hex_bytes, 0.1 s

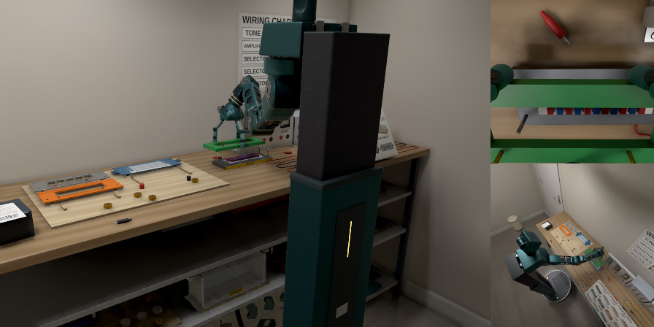R -50 409 1657, 0 100 0, 99 0 12, 126, tips 0 -70 154, 59 34 154, -67 39 152. Base. Camera 503, 1 29 96, 100 -2 0

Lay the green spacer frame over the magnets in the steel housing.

8148748198008008003DF800800800800800800800800800800800800
